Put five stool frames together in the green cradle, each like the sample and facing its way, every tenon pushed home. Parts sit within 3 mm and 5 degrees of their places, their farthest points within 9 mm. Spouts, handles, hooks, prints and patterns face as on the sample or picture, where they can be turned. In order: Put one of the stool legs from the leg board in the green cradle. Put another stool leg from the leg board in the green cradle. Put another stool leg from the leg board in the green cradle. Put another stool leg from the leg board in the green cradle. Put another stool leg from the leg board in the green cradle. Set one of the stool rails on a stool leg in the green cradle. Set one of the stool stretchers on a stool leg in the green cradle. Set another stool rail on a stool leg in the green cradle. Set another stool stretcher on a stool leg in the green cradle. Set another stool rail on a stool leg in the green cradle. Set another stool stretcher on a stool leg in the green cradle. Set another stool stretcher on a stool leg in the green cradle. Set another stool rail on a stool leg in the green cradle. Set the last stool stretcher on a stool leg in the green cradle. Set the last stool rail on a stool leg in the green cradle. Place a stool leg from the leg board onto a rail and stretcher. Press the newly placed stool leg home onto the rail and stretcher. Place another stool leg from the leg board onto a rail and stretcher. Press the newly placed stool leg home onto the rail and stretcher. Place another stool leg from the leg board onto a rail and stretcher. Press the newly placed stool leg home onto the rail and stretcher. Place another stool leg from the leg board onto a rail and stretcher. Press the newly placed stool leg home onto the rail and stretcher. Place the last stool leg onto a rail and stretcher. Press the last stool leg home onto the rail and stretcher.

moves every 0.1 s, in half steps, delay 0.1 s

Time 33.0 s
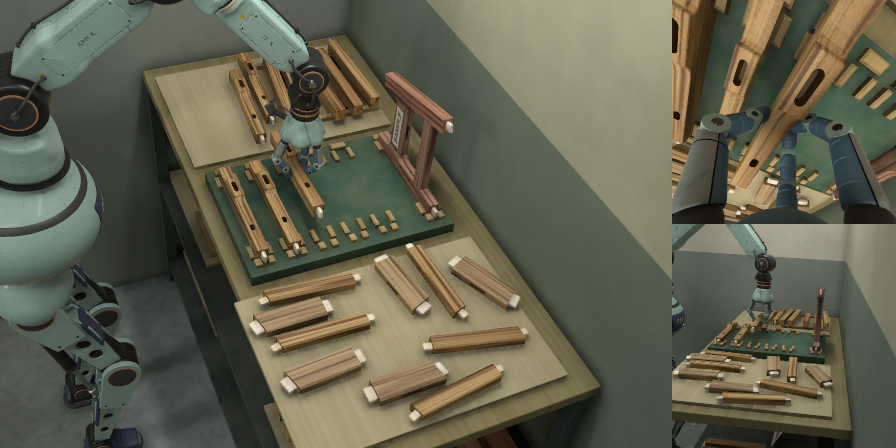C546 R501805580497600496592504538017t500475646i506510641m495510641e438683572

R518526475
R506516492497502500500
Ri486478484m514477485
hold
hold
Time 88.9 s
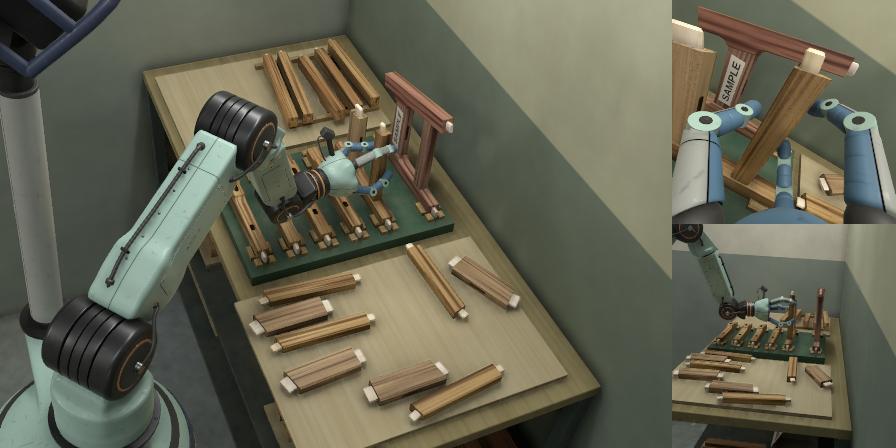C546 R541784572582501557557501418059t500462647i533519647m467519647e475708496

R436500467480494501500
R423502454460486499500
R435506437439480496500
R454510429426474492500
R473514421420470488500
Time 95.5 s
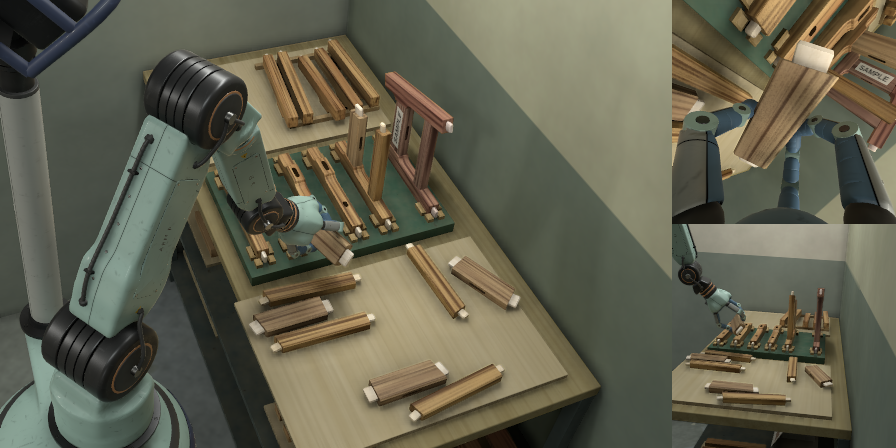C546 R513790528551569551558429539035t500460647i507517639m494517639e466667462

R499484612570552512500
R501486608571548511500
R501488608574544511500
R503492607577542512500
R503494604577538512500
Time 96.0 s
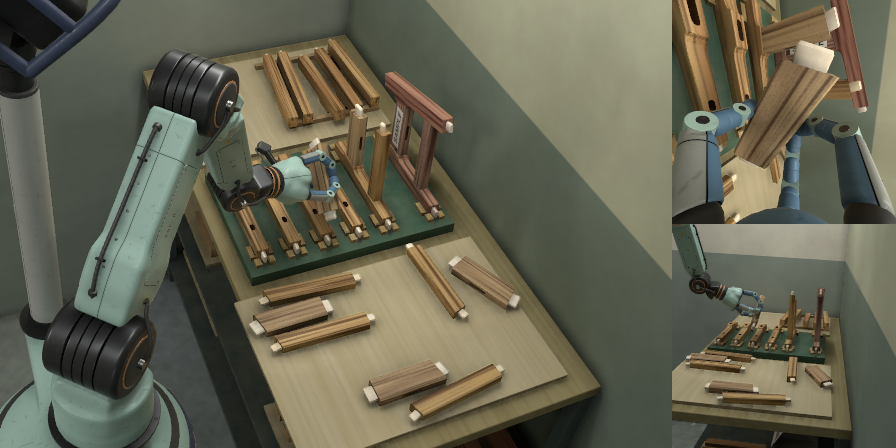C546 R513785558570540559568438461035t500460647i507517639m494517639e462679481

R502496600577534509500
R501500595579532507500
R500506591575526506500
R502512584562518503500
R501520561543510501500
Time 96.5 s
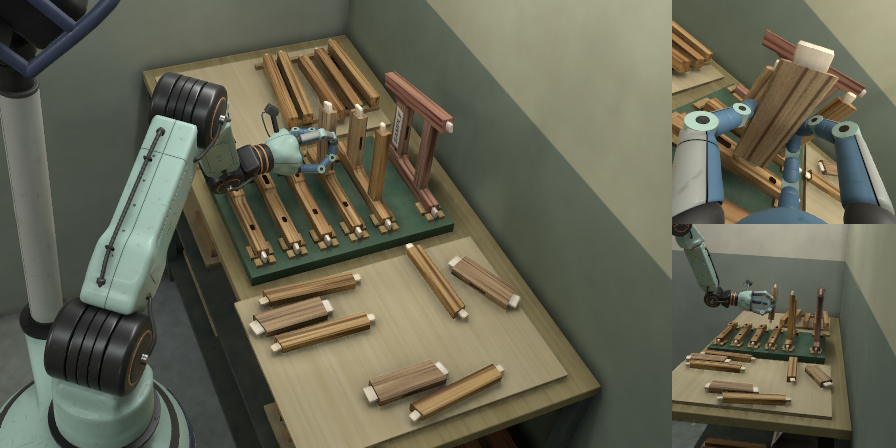C546 R514783584585507552553489416035t500460647i507517639m494517639e456703501

R501526530520504499500
R502520512507500499500
hold
hold
hold
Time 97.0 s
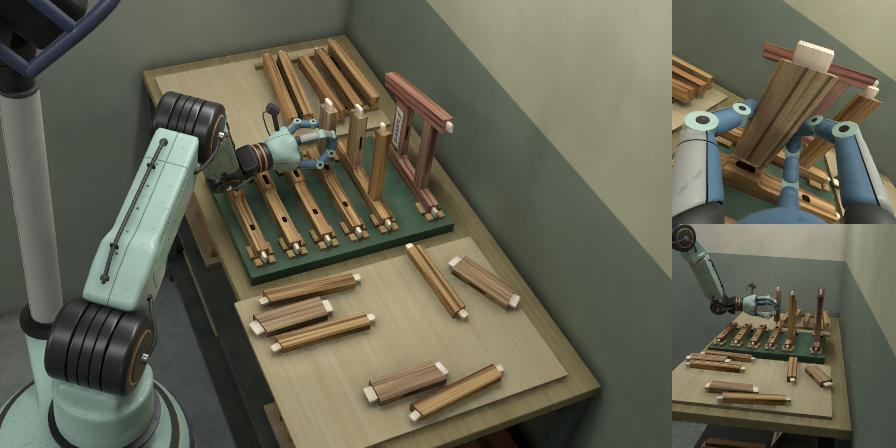C546 R514787590586500550550501414035t500460647i507517639m494517639e455717507

hold
R502508499500498500500
R504514499
R503516500500498500500
R501512502
R500512500
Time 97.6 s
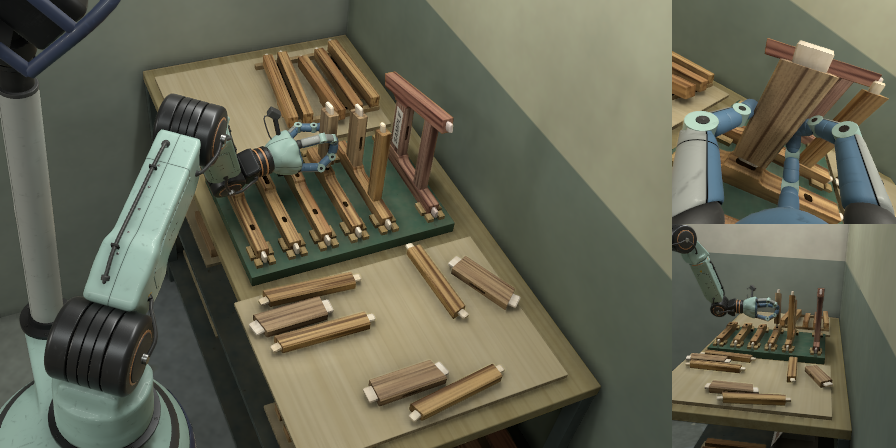C546 R515790590586500551551501414035t500460647i507517639m494517639e456719507

R500512500
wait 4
R500502500
hold
hold
R502510499
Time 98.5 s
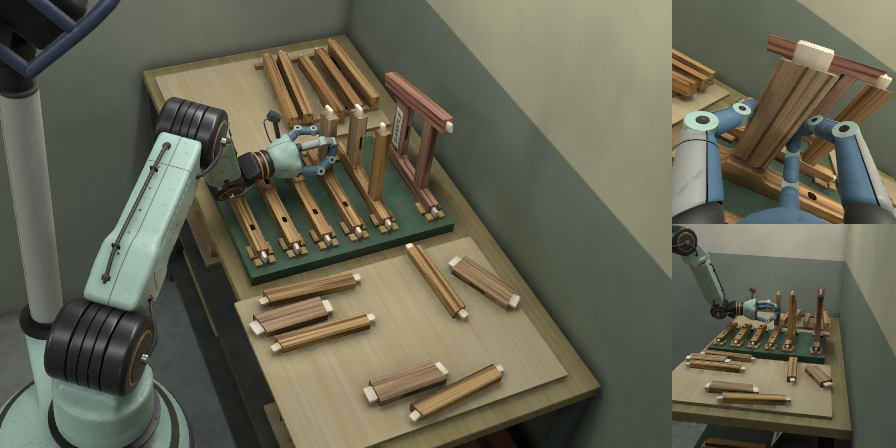C546 R515791590586500552552501414035t500460647i507517639m494517639e456720508

R502518499
R500522497
R500524497
R502524499
R502522499
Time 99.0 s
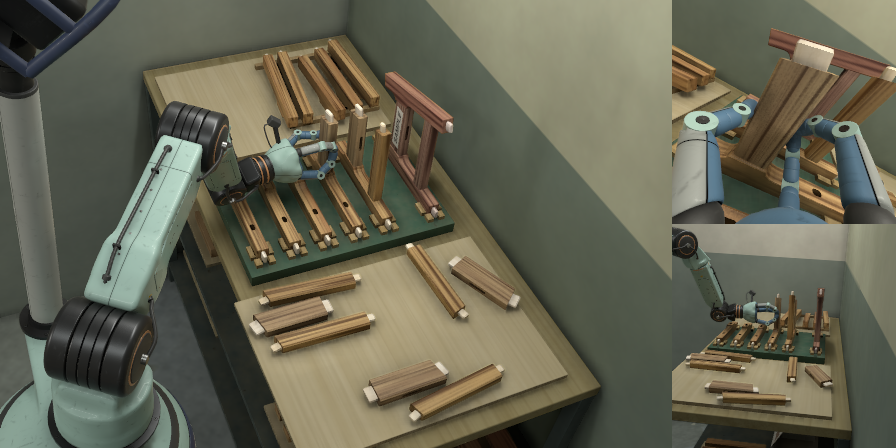C546 R515795590586499552552502414035t500460647i507517639m494517639e456723508

R500518500
Rm510480490
hold
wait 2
R500508500t500520494i492491495m506492495
R498500501t500501500i499500500m501500500
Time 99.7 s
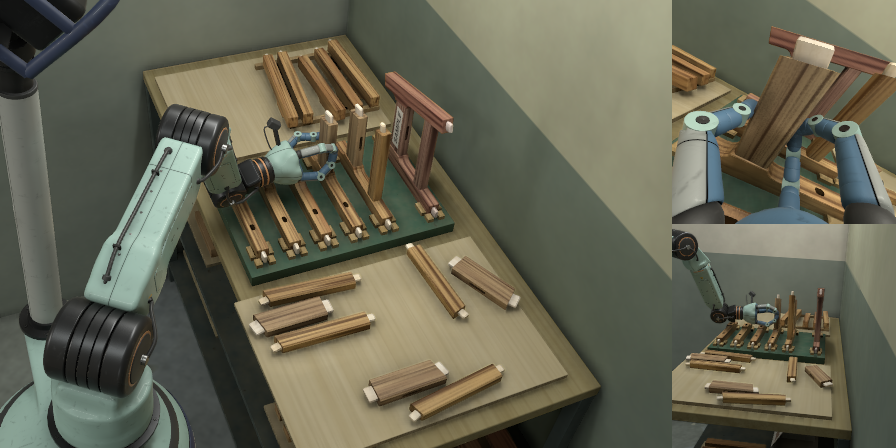C546 R515796590586499552552503414035t500460647i507517639m496517638e456725509

Rt500498500i502501500m498501500
Rt500496500i503501500m497501500
Rt500490500i518507504m482507504
Rt500485499i531510505m466509506
Rt500491500i532507506m467508506
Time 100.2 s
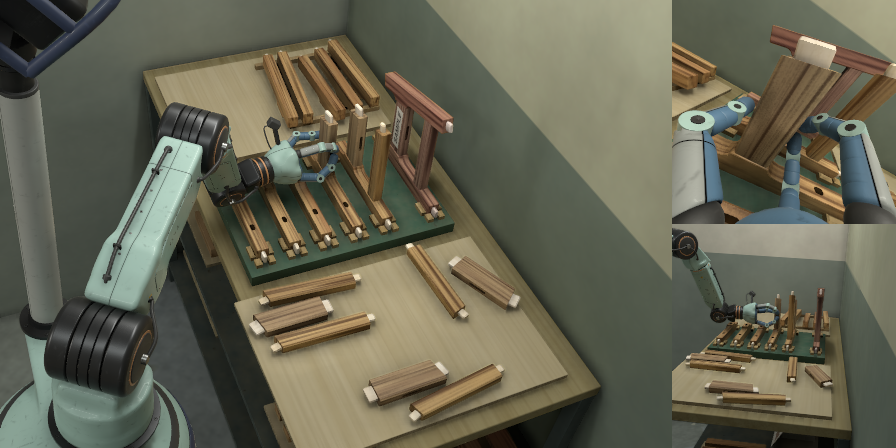C546 R515796590586500552552501414052t500452647i517522642m486522641e456724509

R500498500t500500499i519502503m479502503
Rt500507500i507498501m492499501
Ri501498501
Rm499499501
hold
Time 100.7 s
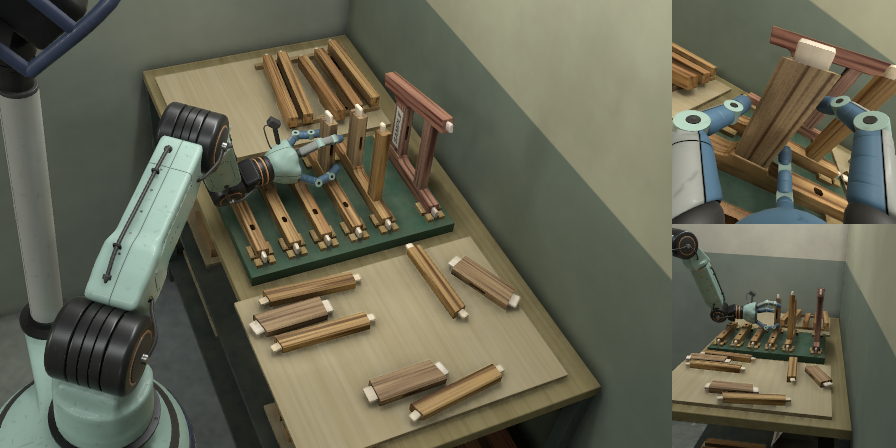C546 R515795590586500552552501414081t500451646i541525647m459525646e456723509

hold
R480500491i501500500m500499500
R458500480497498500500
R442498465476490499500
R442498452451482497500t500505500i496497500m504497500
R471494443431478492500
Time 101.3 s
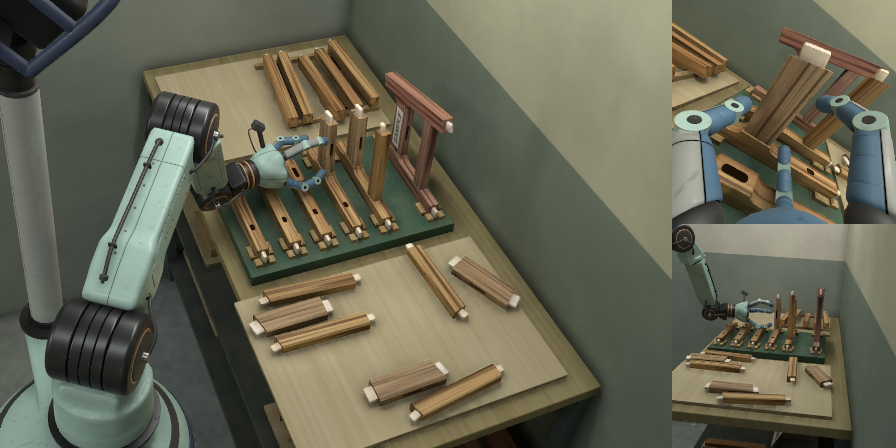C546 R505795585583506556556491418081t500452646i542524647m458524647e452718508

R506496441419474489500t500505500i496497500m504497500
R532496442415470485500t500505500i496497500m504498500
R545496445415464482500t500505500i495498500m504498500
R550498448419460481500t500508499i490494498m510494498
R553498448421456480500t500502500i498499500m502499500
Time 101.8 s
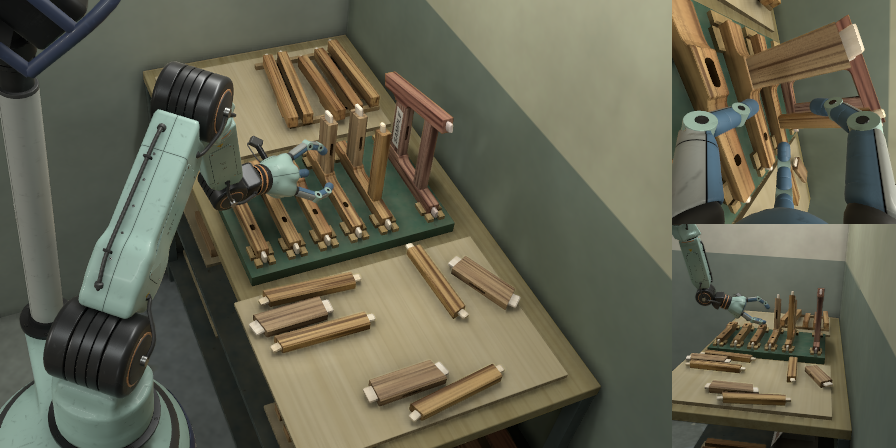C546 R510795570570539560567434465065t500460646i535520647m464520647e459694495

R557498450425452479500t500510498i487493497m513493497
R560498453430448478500t500498501i503502501m498502501
R560502453432442478500m497502501
R558502454437438477500
R561502455440434477500
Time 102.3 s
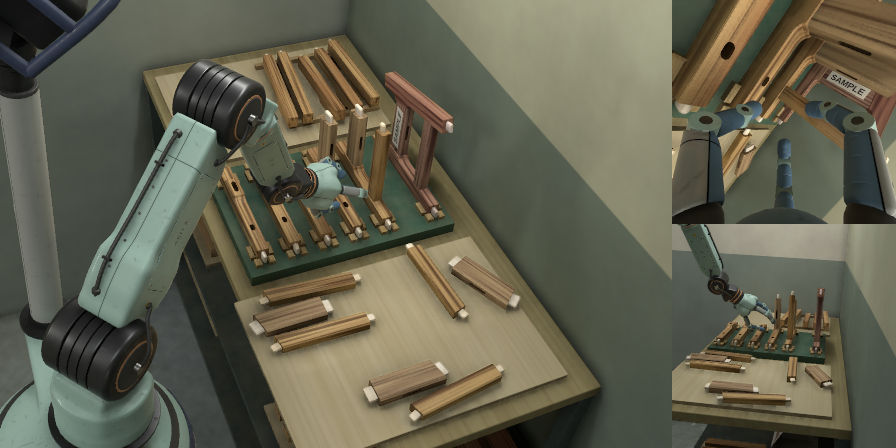C546 R525796557552565556547424545058t500462647i532519647m468519647e471683480

R558502457444436479500
R546504465455446483500
R535504473467456486500
R531504477473460489500
R531504477474462490500
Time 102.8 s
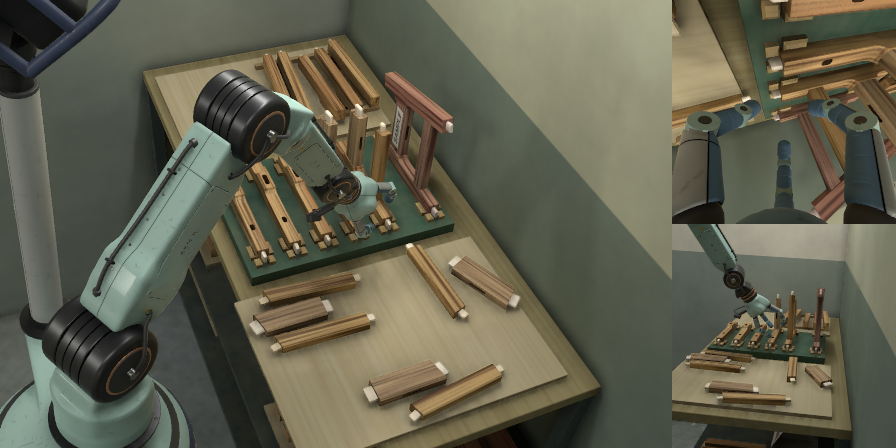C546 R537797547538579548500448585062t500461647i534520647m467519647e479681471

R529504476475462492500
R529506476477460491500
R531504477480458491500
R534504475474452490500
R543506467467438488500
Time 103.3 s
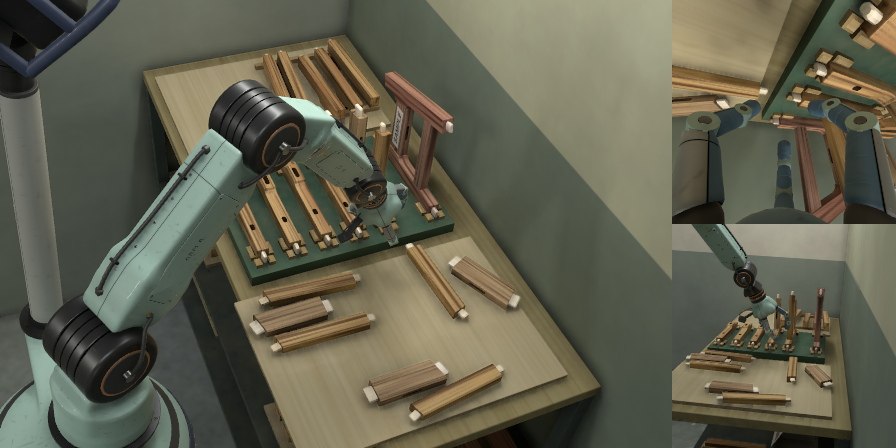C546 R545798541528586542463469588062t500461647i534520647m467519647e485682469

R551510461463426487500
R554512458461418488500
R552512457463416489500
R552512457465416492500
R551514458466416494500
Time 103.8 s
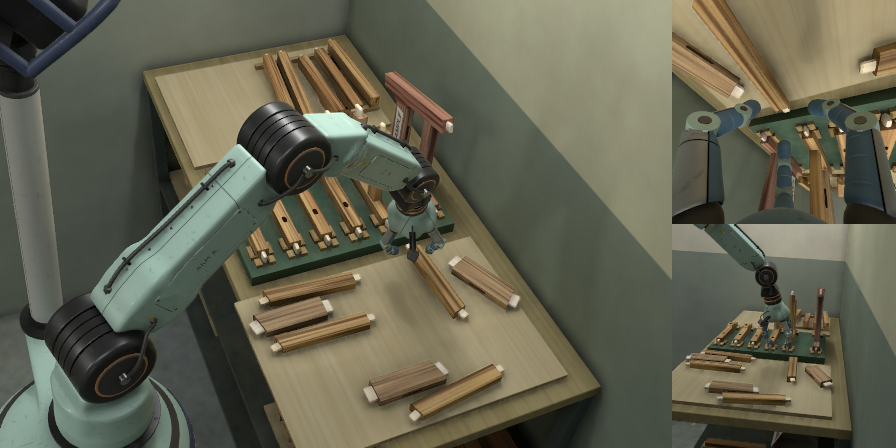C546 R558801529513596526410500544062t500461647i534520647m467519647e494690467

R548518458469414497500
R548522458470418501500
R547528456474428503500
R539534460480444504500
R524536475487468503500
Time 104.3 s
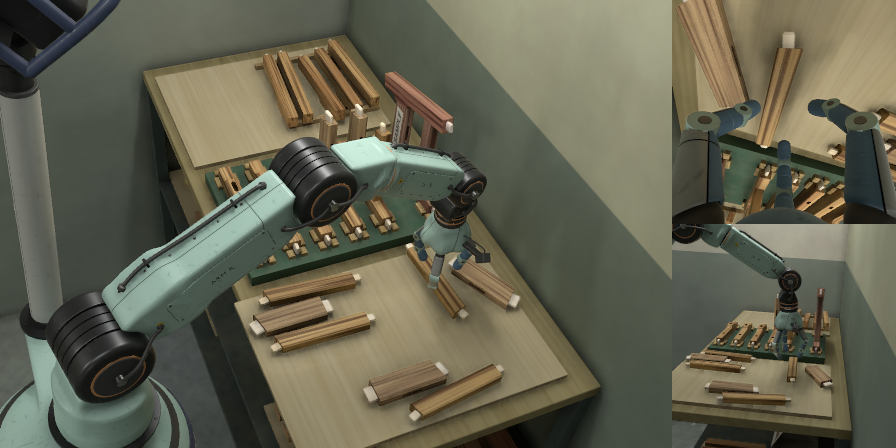C546 R571807517501600504404503472062t500461647i534520647m467519647e505706468

R510528490494486502500
R502516496
hold
hold
hold
hold
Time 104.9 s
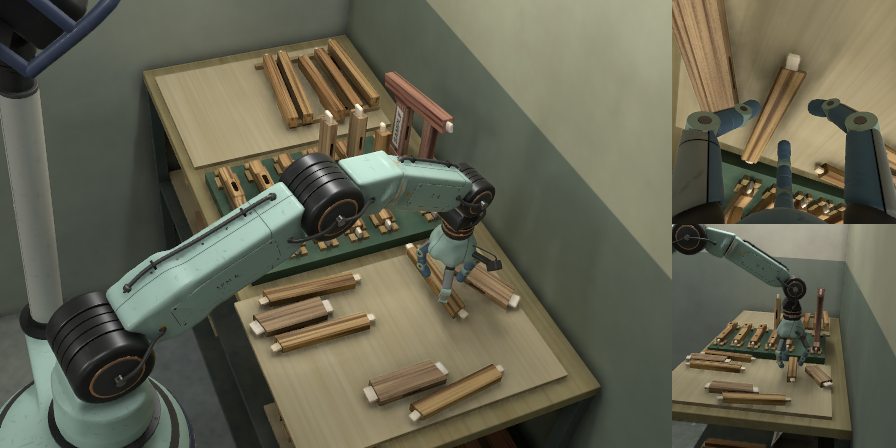C546 R573812514500600500407500462062t500461647i534520647m467519647e508714469

R498520507t500499500m499500500
R495540512
R496548511
R498540507
R500524503
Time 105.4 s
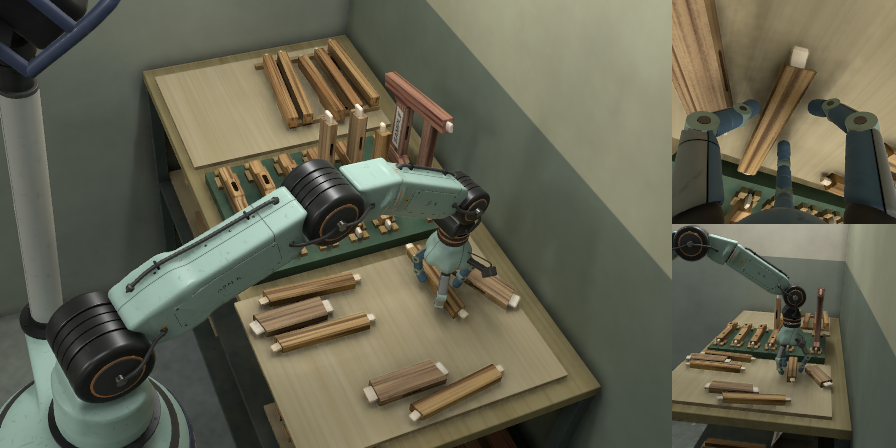C546 R572820516500600500407500462063t500461647i534520647m466519647e509719470

R500510500
hold
Rt500507500i494497500m505497500
Rt500513500i489494500m511494500
Rt500513500i489494500m511494500
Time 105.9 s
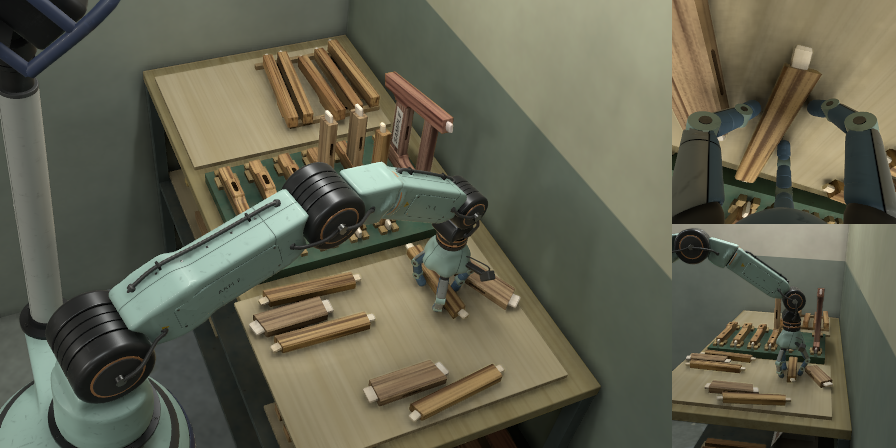C546 R572822516500600500407500462057t500464647i532518647m468518647e509721471

Rt500500499i489493500m511494500
Rt500506497i494496497m507495497
Rt500519492i481488489m519487489
Rt500532485i472483480m528482480
Rt500533483i473481480m527480480
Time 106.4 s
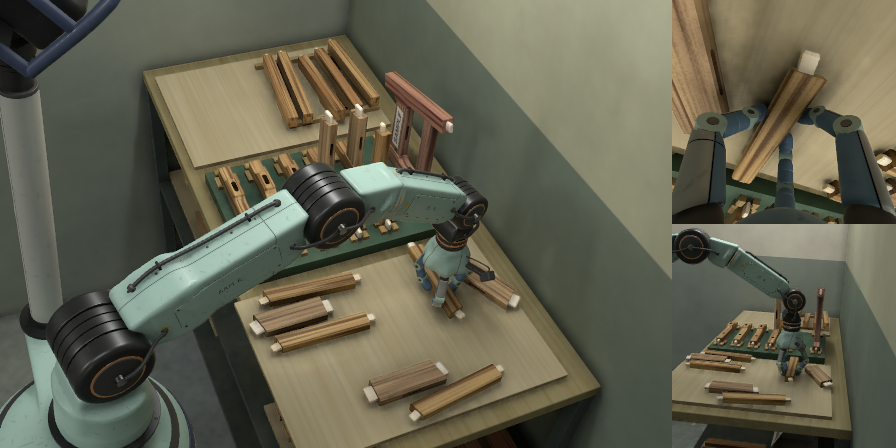C546 R572823516500600500407500462030t500471646i515513643m485513643e509721471

Rt500536481i483480486m518480486
Rt500534483i484482486m517482486
hold
Rm517482485
hold
R500496500
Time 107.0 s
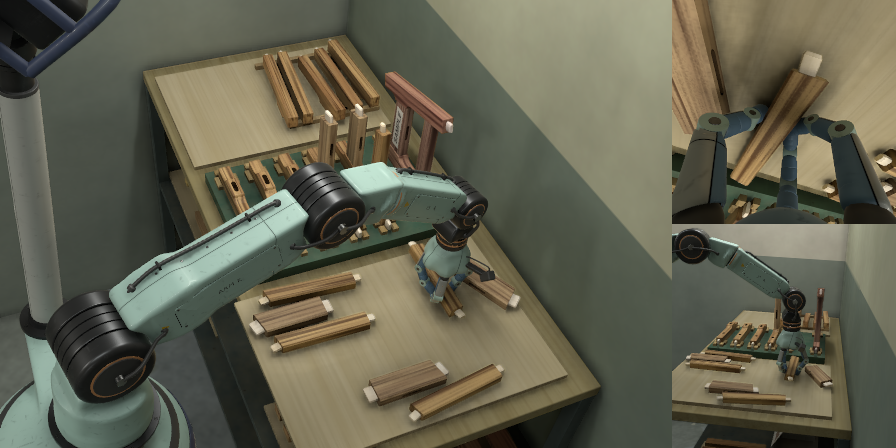C546 R572822516500600500407500462021t500472646i506513640m494513640e509721471

R500478500
R498456501497498497500
R493430511484490484500
R484412524472478469500
R471408540463464455500
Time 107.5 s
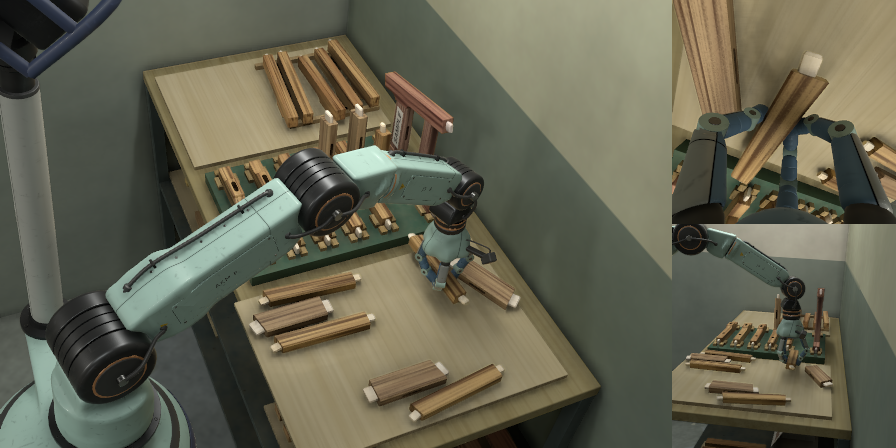C546 R572811518508599493410504457021t500472646i506513640m494513640e506714472

R461414550461454447500
R453422557463446443500
R449430561470442445500
R440436565472438448500
R436444566474438449500
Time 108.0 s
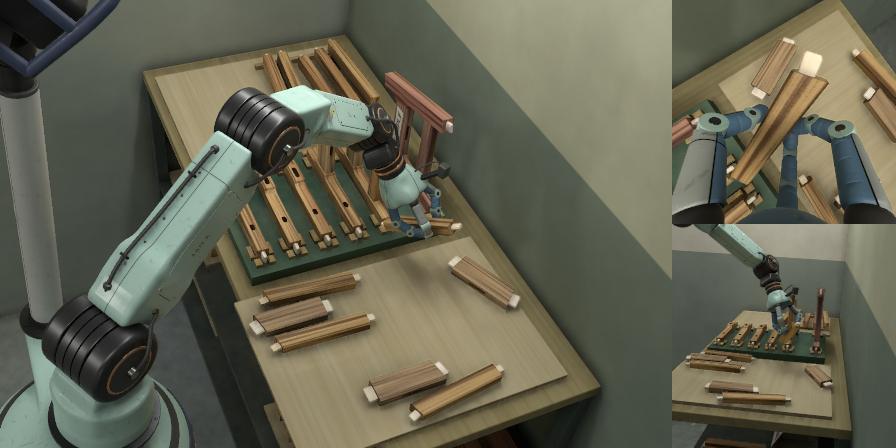C546 R562789531560578482447522418021t500472646i506513640m494513640e485695481

R434452565472440448500
R436458564470444445500
R433466563473446439500
R432470562479446437500
R430476563489442439500
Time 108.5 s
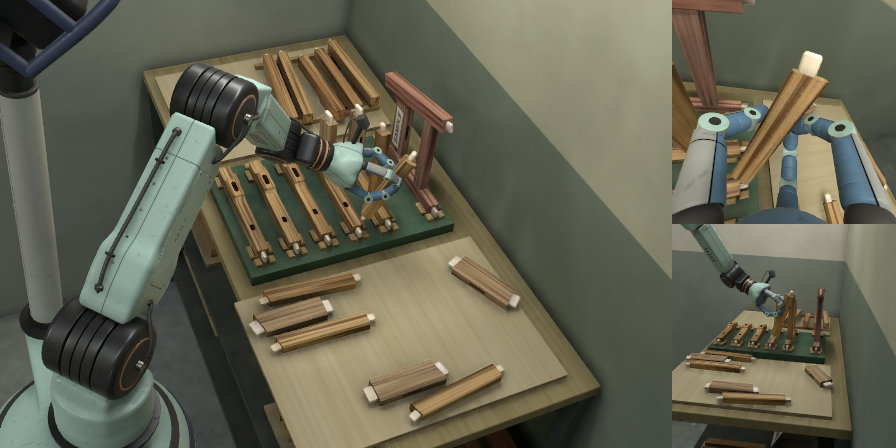C546 R544777549593534510507510401021t500472646i506513640m494513640e468689487

R432482559498440447500
R435492554503444463500
R445500546506452479500
R465512529504470489500
R486522511502488496500
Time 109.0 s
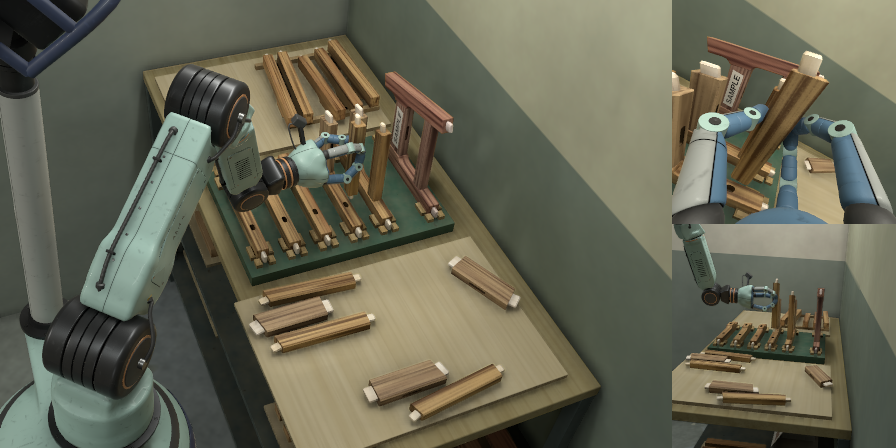C546 R526773565584502554554501416021t500472646i506513640m494513640e465693492

R498518504499496498500
R503506500
R503502497500500500500
hold
hold
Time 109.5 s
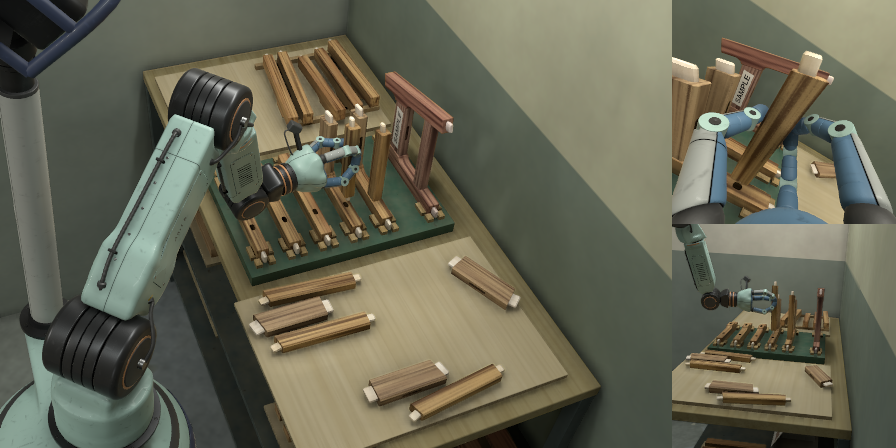C546 R525776565582501557557501418021t500472646i506513640m494513640e466696494

hold
R502508499500502503500
R500516497
R499518498
R500514500500502500500
R500512500
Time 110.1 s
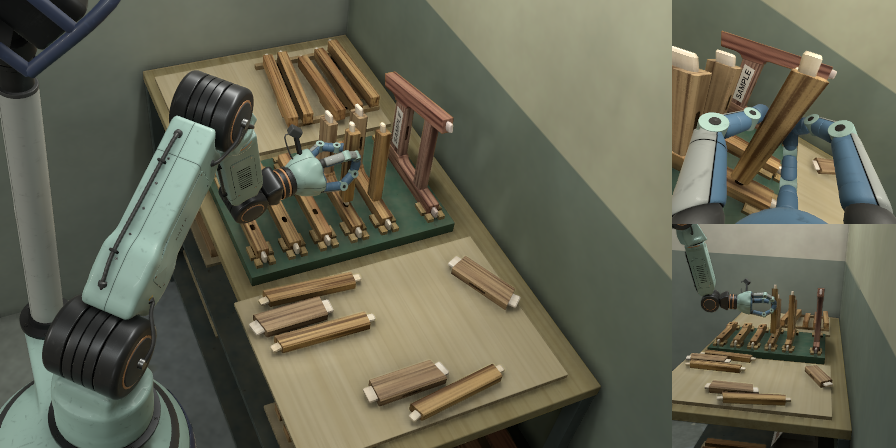C546 R526779565583502556556501417021t500472646i506513640m494513640e466698495

R500510500
R500506500
R501502502
hold
hold
hold
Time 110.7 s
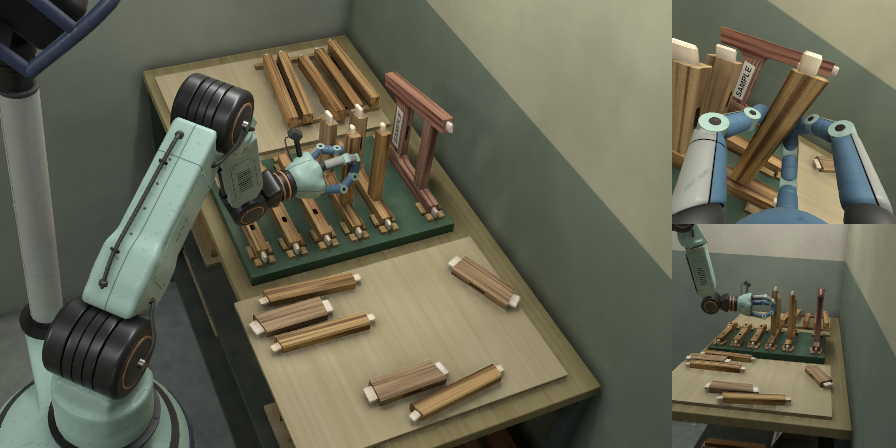C546 R526781565583502555555501417021t500472646i506513640m494513640e466700496

R498506501
R500514503
R501518502
R502520499
R500520500
R500518500
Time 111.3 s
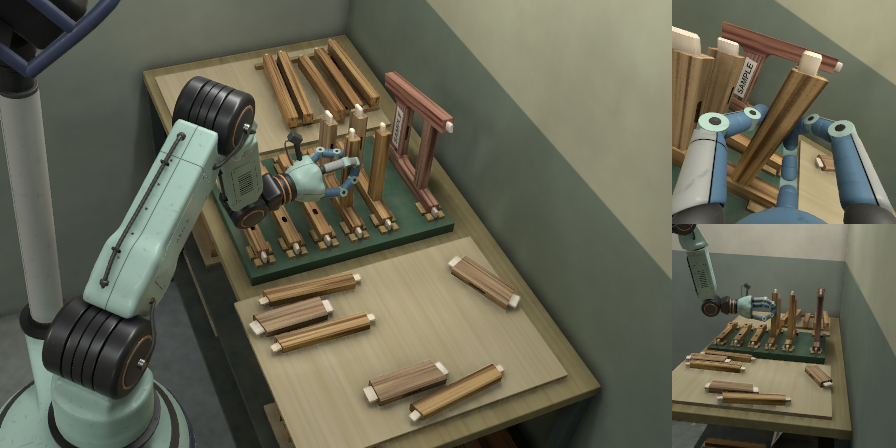C546 R526784565583502555555501417021t500472646i506513640m494513640e467702497

R500516500
hold
hold
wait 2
R500506500t500518493i490490493m508491494
R500500500t500499500i499500500m501500500
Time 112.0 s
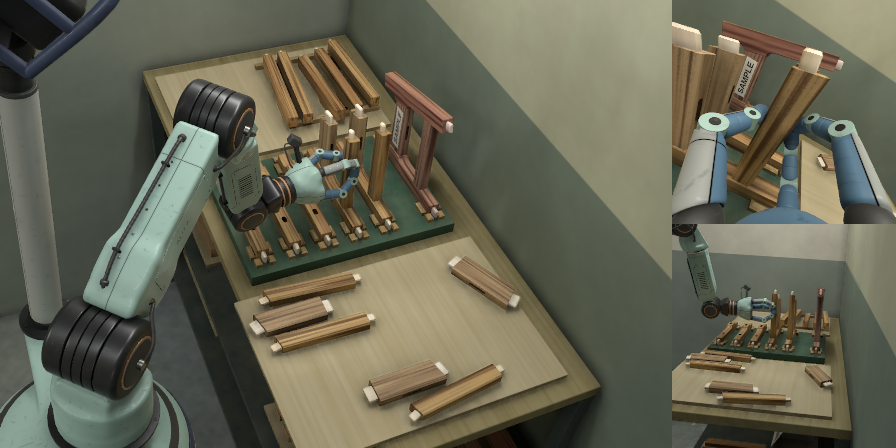C546 R526785565583501555555502417021t500472646i507513640m496513639e467704498

R498500501t500498500i502501500m498501500
Rt500496500i503502500m497502500
Rt500491500i513505503m485506503
R500498500t500486500i521508505m476507505
Rt500493500i522505505m476505505
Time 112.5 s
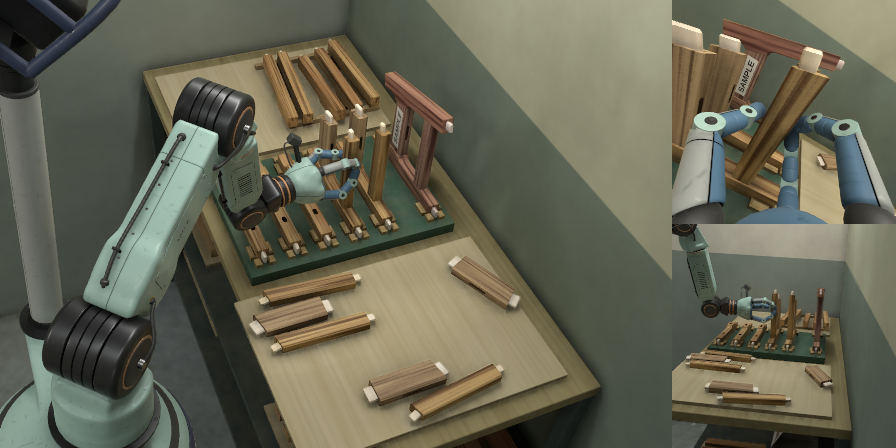C546 R525785565583502555555501417031t500466647i511515641m491516641e467703497

Rt500499500i515502503m484502503
Rm492500502
Ri503500501
Ri502500501
hold
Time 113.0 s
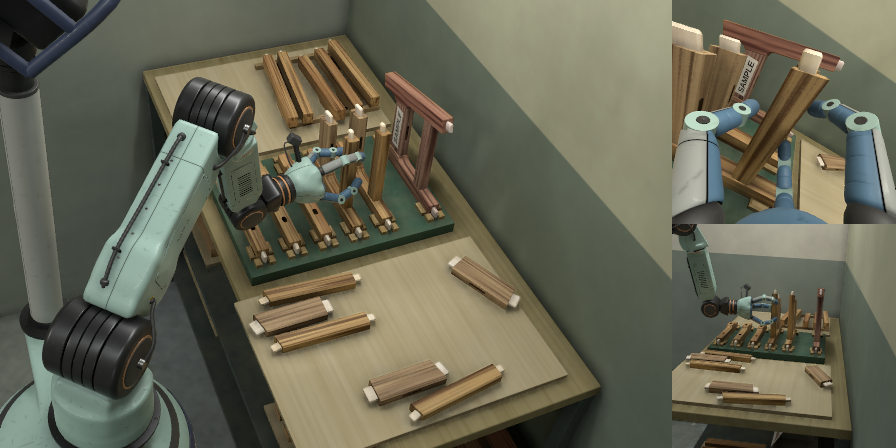C546 R525784565583502555555501417063t500460647i534520647m466520646e467703497

hold
R481500493t500491500i508504500m492504500
R463500481
R458502465504504507500t500493500
R468506449510512518500
R487510438527524532500
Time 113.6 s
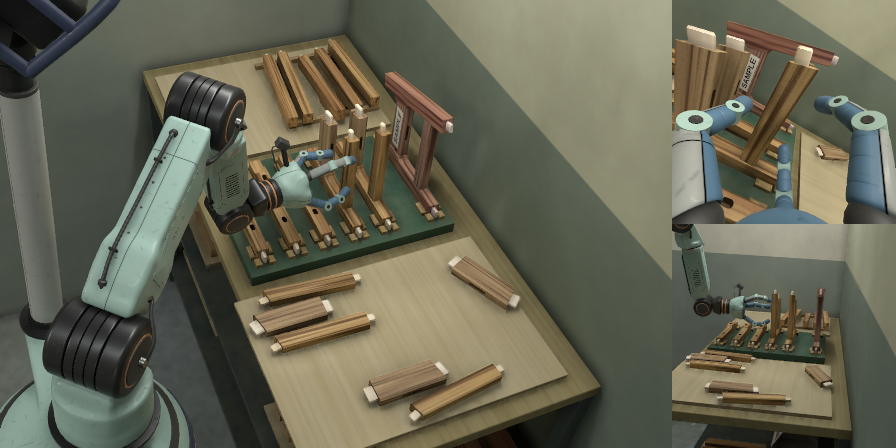C546 R518785560584505554554505416079t500452647i541524647m459524647e463700497

R505512431544538544500
R515512433554546546500
R519510438560550544500
R521510441563554539500
R521510444562556534500
